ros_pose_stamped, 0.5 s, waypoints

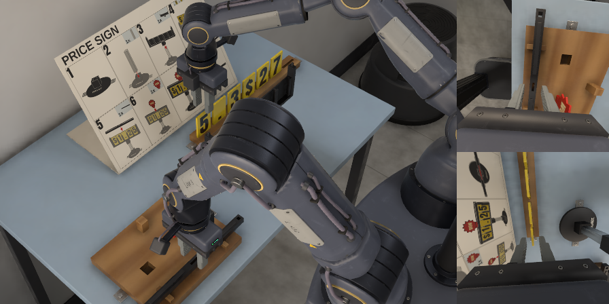R 598 -6 114, 0 0 -100, -100 0 0, 26. L 359 283 67, 0 0 -100, 100 0 0, 34. Base. Camera -99 715 1086, 43 -50 -75, -76 -65 0
right_pose: {position: {x: 0.5982, y: -0.0065, z: 0.1136}, orientation: {x: 0.708, y: -0.706, z: -0.001, w: 0.002}}
right_gripper: {position: 0.0257}
left_pose: {position: {x: 0.3594, y: 0.2832, z: 0.0668}, orientation: {x: 0.706, y: 0.708, z: 0.000, w: 0.002}}
left_gripper: {position: 0.0345}
base: {forward: 0.0000, left: 0.0000, turn_left: 0.000}

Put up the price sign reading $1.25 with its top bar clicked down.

right_pose: {position: {x: 0.5985, y: -0.0063, z: 0.0751}, orientation: {x: 0.708, y: -0.706, z: -0.001, w: 0.001}}
left_pose: {position: {x: 0.3593, y: 0.2835, z: 0.0666}, orientation: {x: 0.706, y: 0.708, z: 0.000, w: 0.001}}
base: {forward: 0.0000, left: 0.0001, turn_left: 0.000}
